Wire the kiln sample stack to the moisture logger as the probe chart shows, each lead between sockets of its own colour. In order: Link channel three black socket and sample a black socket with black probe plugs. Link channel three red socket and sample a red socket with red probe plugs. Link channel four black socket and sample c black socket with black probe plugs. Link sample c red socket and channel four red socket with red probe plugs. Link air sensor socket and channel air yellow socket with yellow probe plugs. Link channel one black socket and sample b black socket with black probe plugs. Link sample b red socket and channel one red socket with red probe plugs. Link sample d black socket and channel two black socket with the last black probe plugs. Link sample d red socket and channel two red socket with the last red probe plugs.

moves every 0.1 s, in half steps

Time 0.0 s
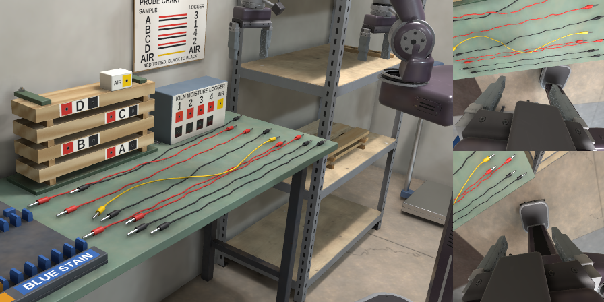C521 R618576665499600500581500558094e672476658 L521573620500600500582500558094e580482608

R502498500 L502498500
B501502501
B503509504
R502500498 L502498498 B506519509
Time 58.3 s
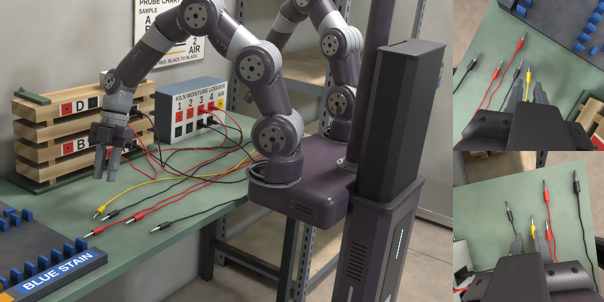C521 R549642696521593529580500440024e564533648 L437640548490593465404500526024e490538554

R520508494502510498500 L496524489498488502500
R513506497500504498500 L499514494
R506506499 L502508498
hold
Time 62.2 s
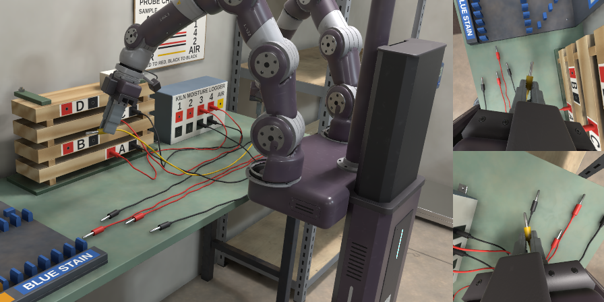C521 R539641699500596526600500498013e566531650 L437611561468593481448500586013e511524551

R482488508498466500500 L511452537500540500500
R482488508500466500500 L512454541500540500500
R482488508502466500500 L515460546500540500500
R481488510502468500500 L516466550502540500500
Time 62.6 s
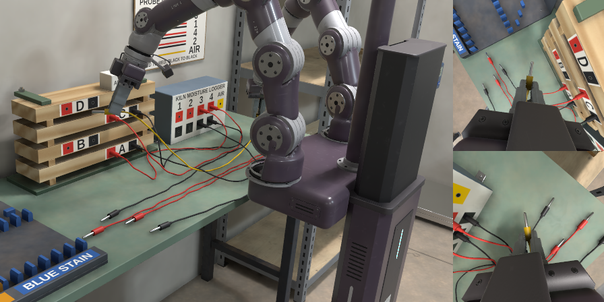C521 R535639701494596526597500523013e567531650 L440602571463592490476500597013e518522549

R481488510502468500500 L519474555502540498500
R480488510502466502500 L520478559502540498500
R479488512504466503500 L522484562500540500500
R479490512505466503500 L524488562500540500500
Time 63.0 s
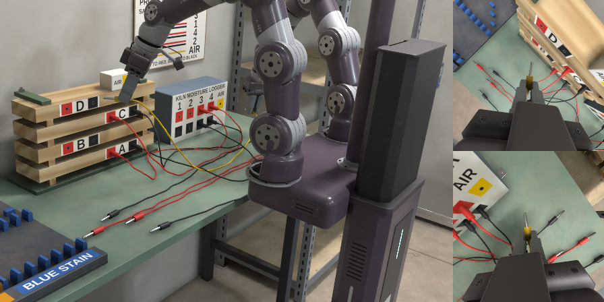C521 R530637703487596525589500546013e567531651 L444598583462593501505501600013e521520550

R478492510505466503500 L525490565502540500500
R476492509505468503500 L525490566502540498500
R475492513505468503500 L526490571502540498500
R475494513505468505500 L525492575500540498500
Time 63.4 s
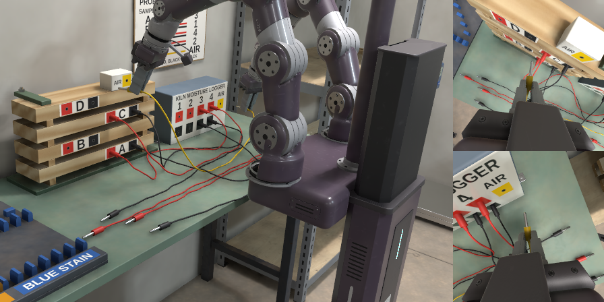C521 R525636706479595525576500565013e567532652 L449596598464593512534500594013e522520551

R473498513505468505500 L524496583500540500500
R472502515505468505500 L521500586502538500500
R475504511503474505500 L515508575502530500500
R482504508503482505500 L505510554502522498500
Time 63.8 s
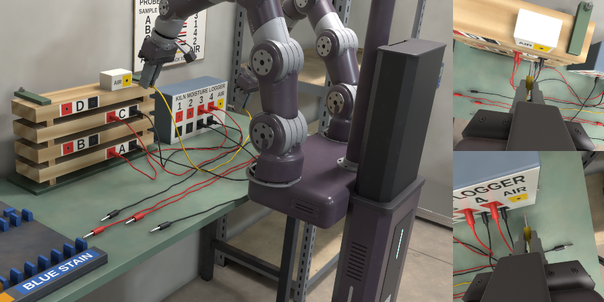C521 R520637709472593522562500578013e565534656 L453596613468593520554501584013e520522557

R486502507 L495506532
R489500506502496502500 L490502516
R491498504 L491500506
R493498503 L493500503
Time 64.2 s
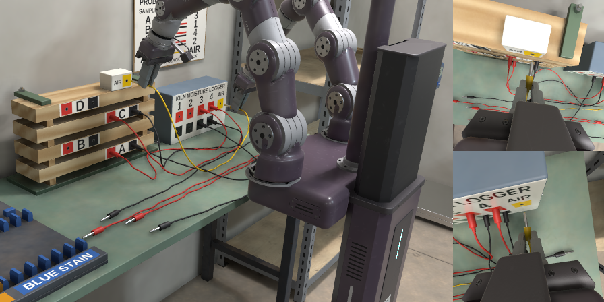C521 R517637711469593522558500581013e565536657 L451597618470593522558500581013e517523560

hold
hold
L500498498
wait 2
R496496501498500498500 L494500499
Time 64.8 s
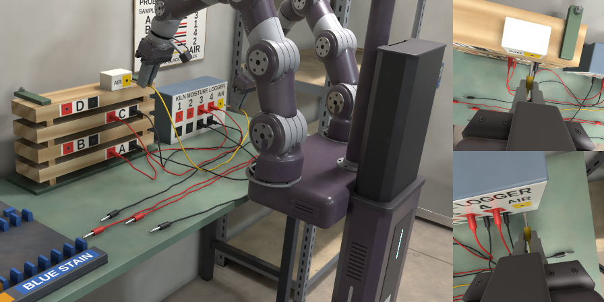C521 R517637711469593522558500581013e564536657 L450597618469593522558500581013e516524560

R489496506 L487500501500502500500
R486498507 L485500503
R488498508 L487500505
R488496508 L488498508
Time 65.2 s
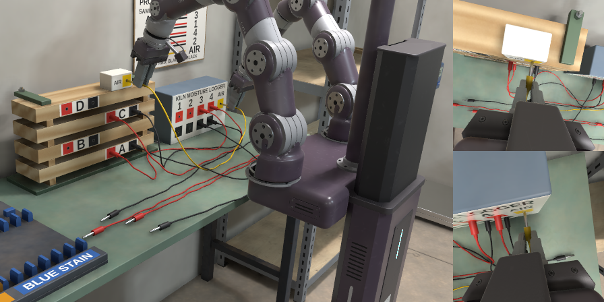C521 R514637713470593521559500581013e563537658 L447597620470593522559500581013e514525562

R486498509 L486498509
R483498513 L483498511
R481498514 L481498512
R479498514 L479498514502500502500
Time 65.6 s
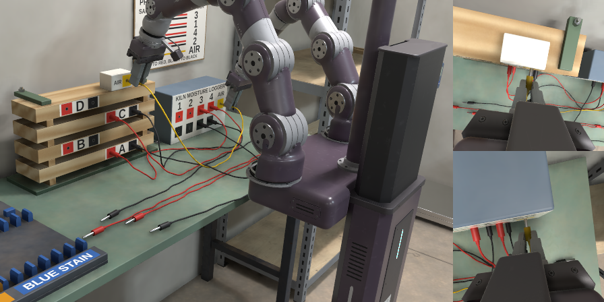C521 R511637715471593521558500581013e561539660 L444597622470593522559500581013e511527564

R476498517 L474498517
R476498517 L474498517
R471498521 L471498521
R471498521 L474498519
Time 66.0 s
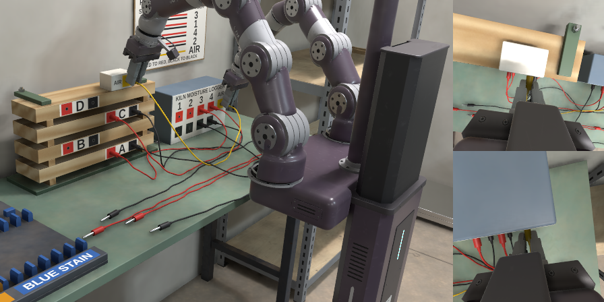C521 R508637717471594520558500581013e558542662 L442597624471593521559500581013e508529567

R480498516
R490498508 L488498508
R495498503 L493498503
R500498500 L498498500
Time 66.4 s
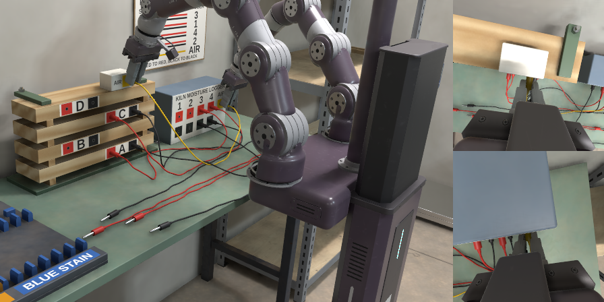C521 R508637717471593521558500581013e558542662 L442597624470593522559500581013e508529567

R505496497 L502498498
L503496496
hold
hold
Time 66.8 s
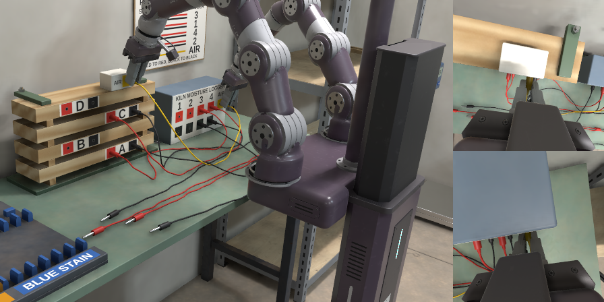C521 R508637717470593521558500581013e559541661 L442598624470593522559500581013e509528566

hold
R503496496502500500511 L502496498500500500511
hold
hold
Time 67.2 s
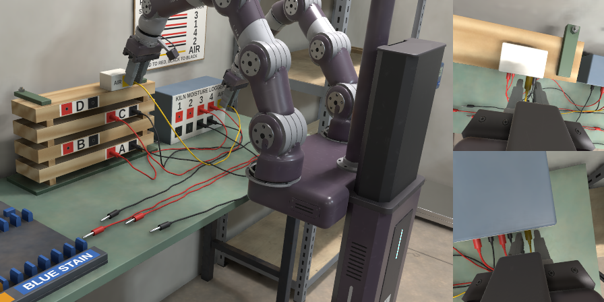C521 R508637717470593522558500581024e559541661 L442597624470593522559500581024e509528566

hold
R502496498 L501496496
R507480495 L508480489
R517464489500502500500 L515460479502496502500
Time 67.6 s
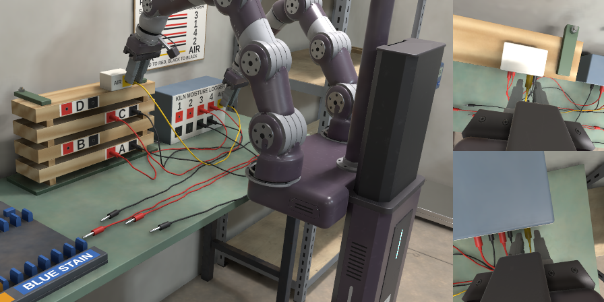C521 R509634716470593522558500581024e560540660 L443595623470593522559500581024e510527565

R528458485500514500500 L513454448503484505500
R535462487500526500500 L507462418503470505500
R537474489500532500500 L501482406503464507500
R537486491500534500500 L496504409503462507500
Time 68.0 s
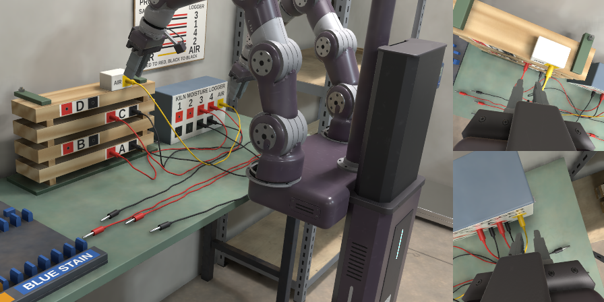C521 R516628714474593527572500569024e564534655 L444589607461590518541500591024e518522556

R536496495500534500500 L497518418503462507500
R535498497500534500500 L500526422501460506500
R538498496500534500500 L503530425499460506500
R538500496500534498500 L504534429499460506500
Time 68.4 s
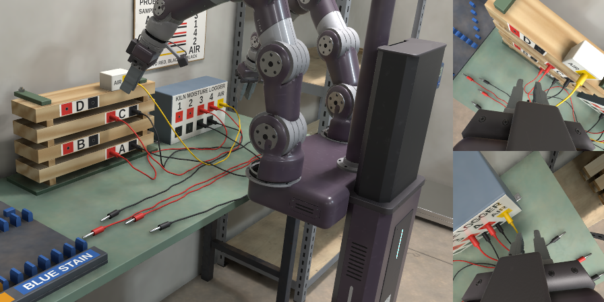C521 R524628713481593533587500549024e567531652 L443595591454588507514500599024e523520550

R535500497500534498500 L504534433499462504500
R533500499500534500500 L505536436499462504500
R533500499500534500500 L507538436500460502500
R533500499500534498500 L507536436500460502500
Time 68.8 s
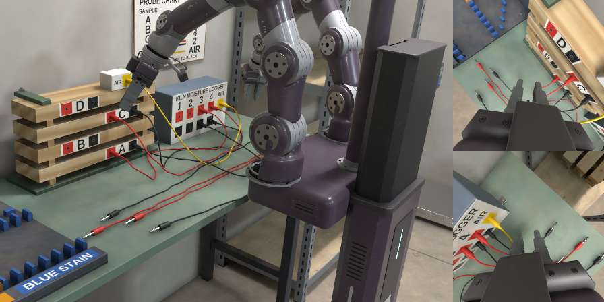C521 R531628713490593536597500526024e568530650 L444603578452588494486499599024e524521549

R533502499500534498500 L507536438498460500500
R533502499500536500500 L507538436498460498500
R533502499500534500500 L509538438500460498500
R535504499500534500500 L509540437500460498500
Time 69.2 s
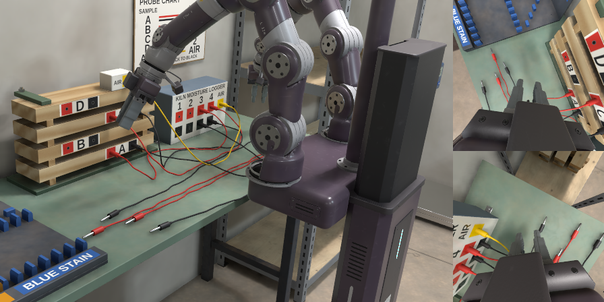C521 R537629713499593537600500501024e569530650 L445611565457588481458499591024e522522549

R533510499500534498500 L509544438501460496500
R531514498500534498500 L508546442501462494500
R527520499500534500500 L507552444503462495500
R525524499500534500500e496510507 L505558448503462496500e452514506
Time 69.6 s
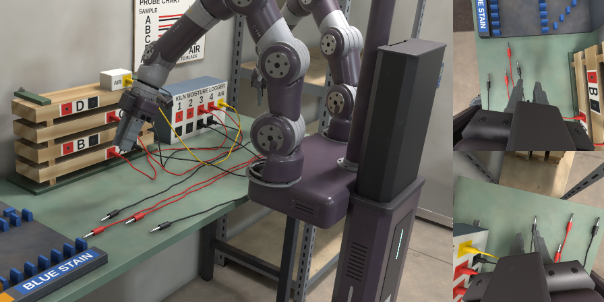C521 R543633713509593536597500476024e568531652 L446621553467590472435499576024e516524549

R520528500502534500500e486516520 L504568452505462495500e466510505
R518532502502534498500e489510512 L501574457505462495500e435528507
R512534500500530498500e481520525 L497574467505466495500e458518506
R508530502500524500500e487514516 L494568478505472497500e440534506
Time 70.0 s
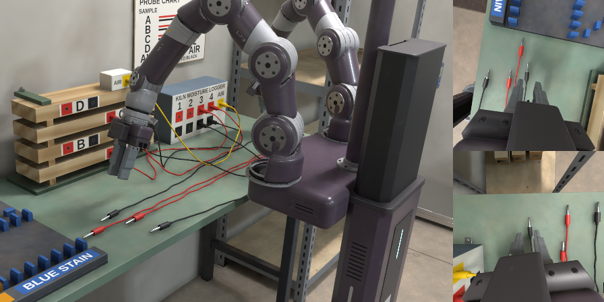C521 R546640714517593533589500455024e565535656 L446637545478592468417500556024e503530551

R506526501500516500500e489518516 L495552485502482498500
R504518501500510500500e489514512 L498536491502490500500
R502512498 L499520496502496500500
R502508498 L500512498
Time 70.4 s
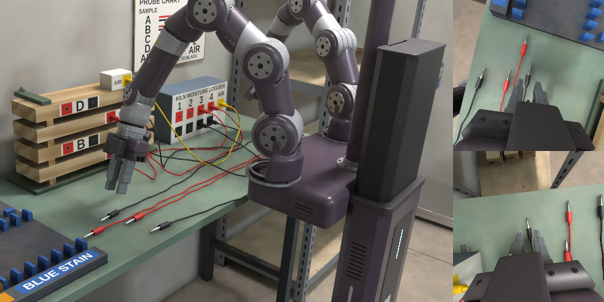C521 R547644714519593532586500449024e563538659 L445644544481593468414500550024e496535551

R502506498
hold
hold
hold
R498514498 L502516500
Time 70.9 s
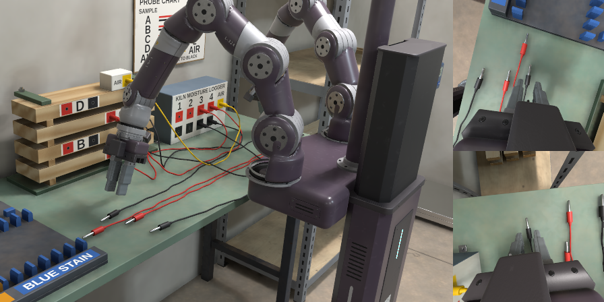C521 R547645714519593532586500449024e562539659 L445644544481593468414500550024e495535551

R495532495 L500536500
R495546493 L500550500498502500500
R497550493 L500552500
R499542496 L502542500
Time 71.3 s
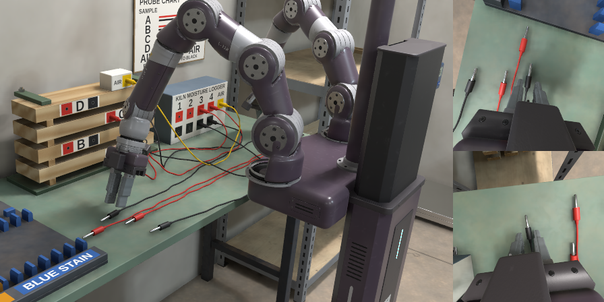C521 R546654713519593532586500449024e559544662 L445654544481593467414501551024e490541553

R501530496 L502528500
R500516498502500502500 L502516498
R502508498 L502508498
R502502498 L500502500
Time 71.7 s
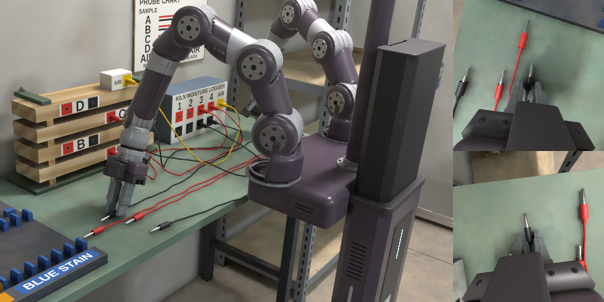C521 R546658713519593533586500449024e558547664 L445658544481593467414501551024e488544554

hold
hold
R500500500500500500476 L500500500500500500477
hold
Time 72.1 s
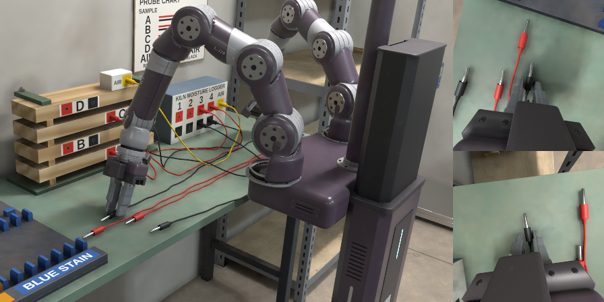C521 R546658713519593533586501449013e558547664 L445658544481593467414500551018e488544554

L502500498
hold
R500488498 L502488500
R498468498500498500500 L502468502502502500500
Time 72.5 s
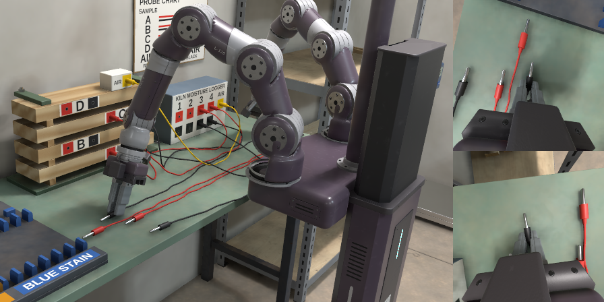C521 R545658713519593533586501449012e558547663 L445658544481593467414501551012e488544554

R489444492500490500500 L498452508504512501500
R475424481500480500500 L497448514505526497500
R463420470500470500500 L491452523505536495500
R456428466498466500500 L490460529508538493500
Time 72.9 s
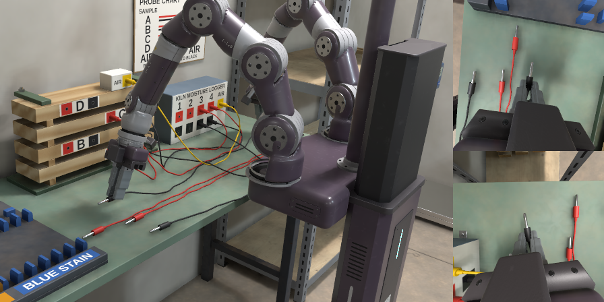C521 R541644709514592535592501461012e561537655 L444648547477594474424500565012e494536552

R450442463498464500500 L492468531506538493500
R447456458498464500500 L491472533505538495500
R448468455500464500500 L491474533505538495500
R449478451500464500500 L493478533505538495500
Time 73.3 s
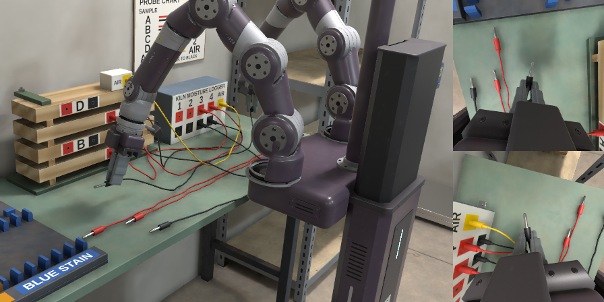C521 R530634701505592538599500486012e562531646 L442642554475596484444500583012e497532552

R449484449498464500500 L495482536503540495500
R449488451498464502500 L495482536501540496500
R451492451498464502500 L495484536500540498500
R451494449500464502500 L497486536502540498500
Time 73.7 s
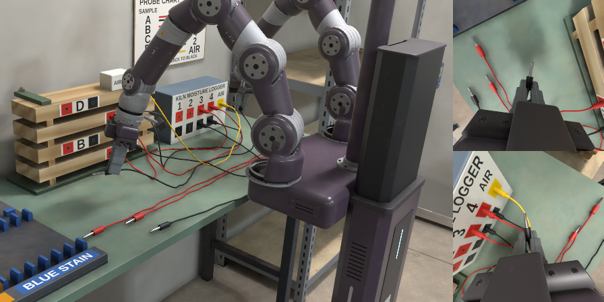C521 R519632691496593538599500512012e561529640 L440638562475596492471501596012e498531553

R451494449500464502500 L495486536502540500500
R451496449498464500500 L495486536500540502500
R449496449498464500500 L494486538500540502500
R449498449500464502500 L496488538501538504500
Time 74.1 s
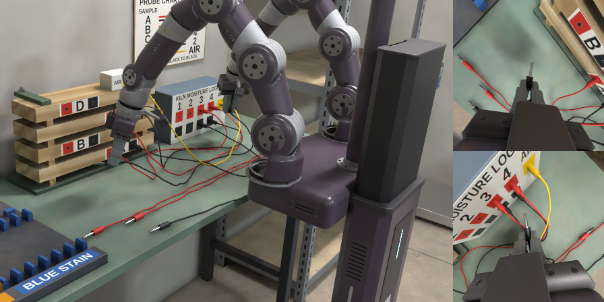C521 R509631680487593535593499537012e559529635 L439636570473596499500501600012e499530554

R449500449500464502500 L496488538503538505500
R447504448500464500500 L496488540503538505500
R445514450498462500500 L493490542503540507500
R445530452498464502500 L493492543502540509500
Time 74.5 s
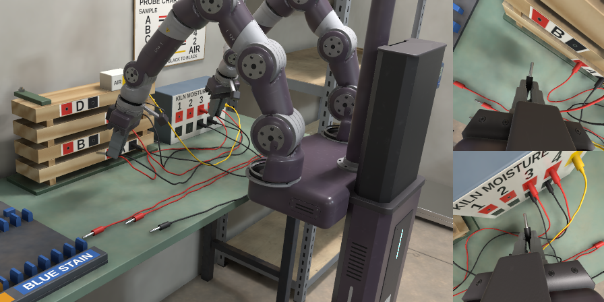C521 R497632669478593531580499560012e555530632 L437634578470595509528500596012e500530555

R449550461500464502500 L492494547503538507500
R456570475500464502500 L491496551503538507500
R468572489498468502500 L492502547505534507500
R480562496498476502500 L494504538505526507500
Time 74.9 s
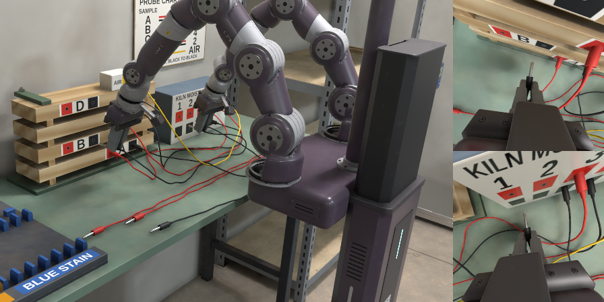C521 R488643664472593525565499576012e545538635 L436633587469594517550500587012e498531557

R487538501500486502500 L495504525504516503500
R491516506 L492500517
R490502508 L492498511
R492498507 L493498505
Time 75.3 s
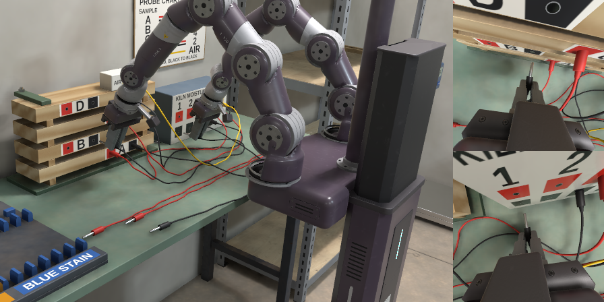C521 R485650665470593522558500581012e542541637 L433634593470593522558500581012e497533559

R497498504
R500498502 L500498500
hold
hold
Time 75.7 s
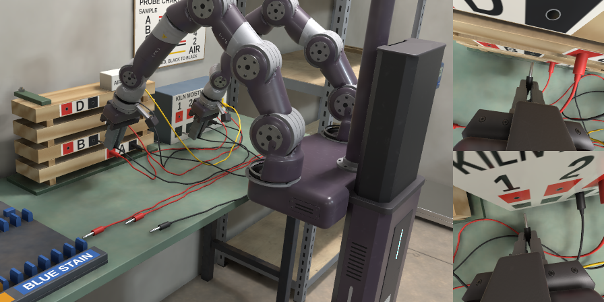C521 R484650665470593522558500581012e541542637 L433634593470593522558500581012e496533559

hold
L500498500
R496498501 L496500501
R491500506 L489500504500500502500
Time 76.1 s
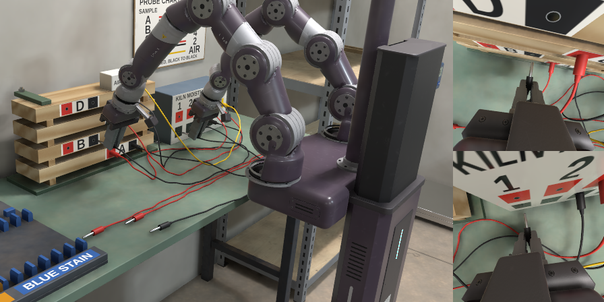C521 R484650665470593522558500581012e541542637 L432634593470593522558500581012e496533559

R488500508 L484500507
R488498510 L483498511
R486498509 L487498512
R485498511 L487498512
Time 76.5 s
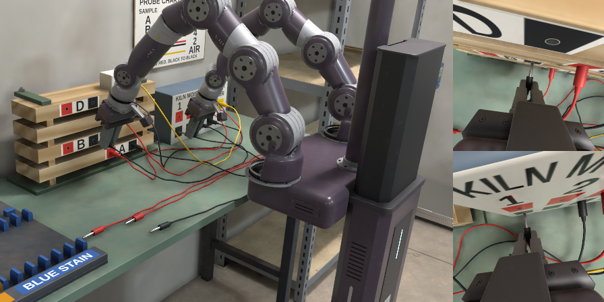C521 R480650667470593522558500581012e540543638 L429635595469593522558500581012e494535560

R485498513 L485498511
R483498515 L483498515
R480498516 L480498516
R476498519 L476498519
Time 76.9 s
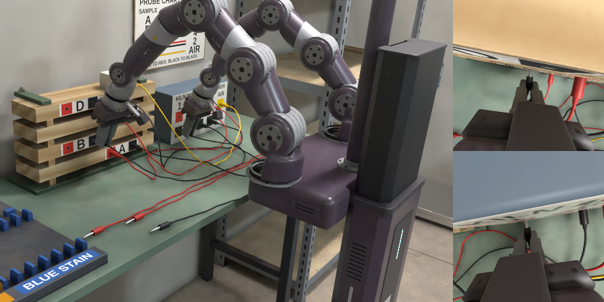C521 R477650670470593521558500581012e538546640 L425635597470593522558500581012e491537562

R476498517502500502500 L476498517
R473498521 L473498521
R473498521 L476498517
L485498513
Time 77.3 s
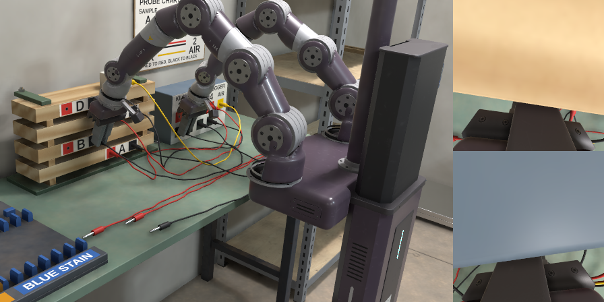C521 R475650671471593521558500581012e536548641 L423635599471593521558500581012e489539563

R490498508 L492498509
R497498504 L497498504
R502498500 L502498500
R504498499 L507498497
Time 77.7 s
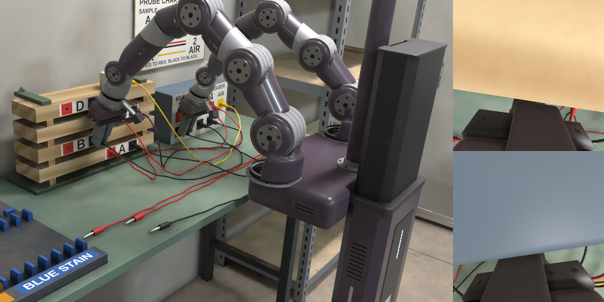C521 R475650671470593522558500581012e537547640 L423635599470593522558500581012e490539563

R504498499
hold
R504498499
hold
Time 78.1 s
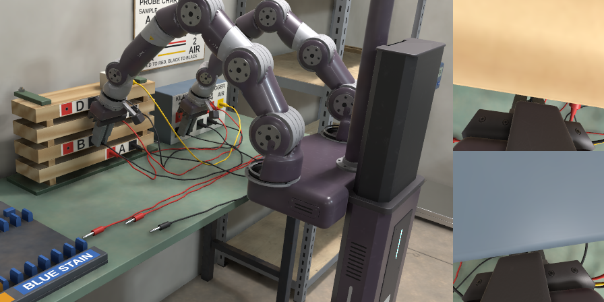C521 R475650671469593522558500581012e537546640 L423635599469592522558500581012e490538563

hold
hold
R504498499500500500512 L507496497500500500512
hold
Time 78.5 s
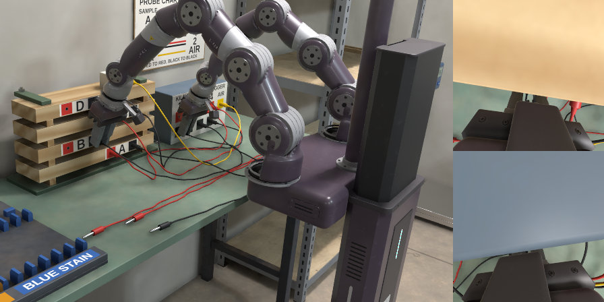C521 R475650671469593522558500581024e537546640 L423635599469592522558500581024e490538562

L504496499
hold
R507488497 L505488497
R516468493500502500500 L515468489
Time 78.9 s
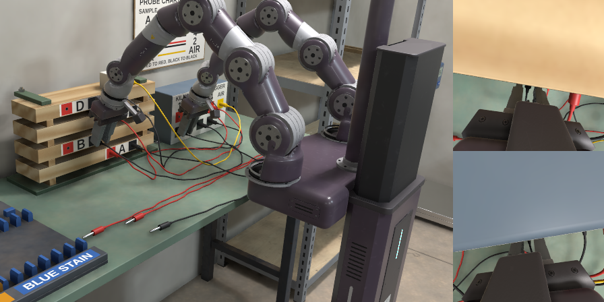C521 R476649671469593522558500581024e538546640 L424633598469592522558500581024e491537562

R537444491498510498500 L526456475498490498500
R565428493497522495500 L535456458497476495500
R581432503495534495500 L537470448495466493500
R589446512493538492500 L536488446496462491500
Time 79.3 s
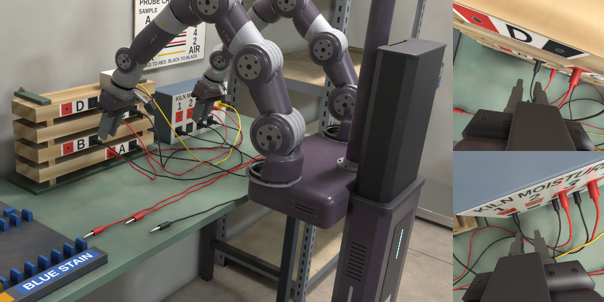C521 R489635670476594525572501570024e548535636 L431626589469594515543500590024e498531558

R592466519493540492500 L533502448496460491500
R589484525493540492500 L531510449496460491500
R586496528493540494500 L531512451498460491500
R584502530495540495500 L530512455497460493500
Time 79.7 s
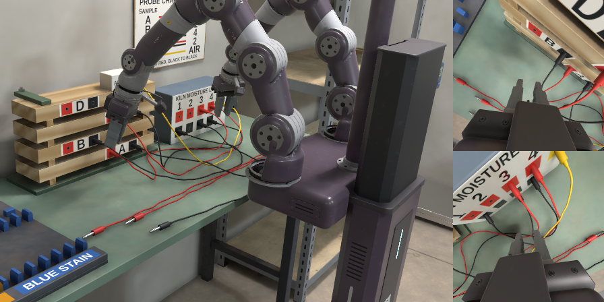C521 R507632676486596525588501547024e558529636 L437628579472596505515499599024e502529556

R579506531496542497500 L529512457499460496500
R579508531496542497500 L529514457499460496500
R577512530498542498500 L527514459498460498500
R575512532500542498500 L527516459498460498500
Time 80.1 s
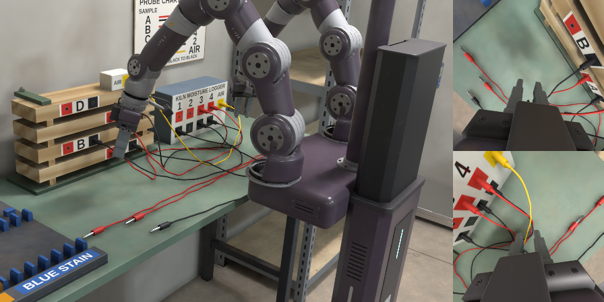C521 R523635682495596526598501518024e563528639 L442631570474596496486500599024e504528554

R575512532500540498500 L527514461500462500500
R575512532502540498500 L527514461500462502500
R577512532504540499500 L529516459499460504500
R577512532504540499500e514500519 L527516459497460504500
